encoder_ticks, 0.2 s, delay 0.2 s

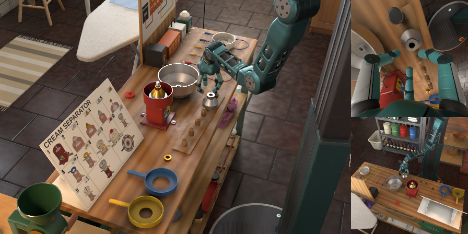R joints 52 10 83 -16 -56 -155, 322 -347 114, 0 0 -100, -30 95 0, 46, tips 0 -31 153, 27 16 153, -27 16 153. Torso joints 844. Base. Camera 309 1237 1290, 7 -76 -65, -99 -11 1
2636,2161,2988,1868,1415,286,46,0,-31,153,27,16,153,-27,16,153,844,0,0,2048

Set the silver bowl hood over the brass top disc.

2671,2157,2944,1881,1474,261,46,0,-31,153,27,16,153,-28,16,153,844,0,0,2048
